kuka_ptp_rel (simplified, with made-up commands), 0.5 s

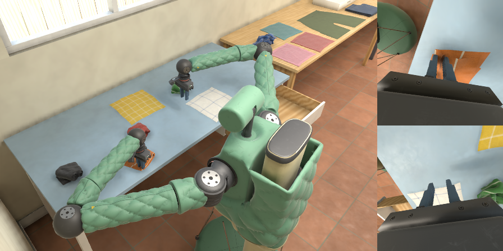R joints 119 59 -107 123 -73 89 -21, 621 -261 941, 0 0 -100, 99 -12 0, 30. L joints 98 62 -97 138 92 -87 -6, 519 225 815, 1 0 -100, 99 14 1, 14. Torso joints 460. Base. Camera -353 895 2031, 48 -58 -66, -78 -63 -1

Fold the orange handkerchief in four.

L: PTP_REL {A1 -0.08, A2 0.14, A3 0.08, A4 0.90, A5 -0.12, A6 -0.07, A7 0.71}
L: GRIP(0.0)
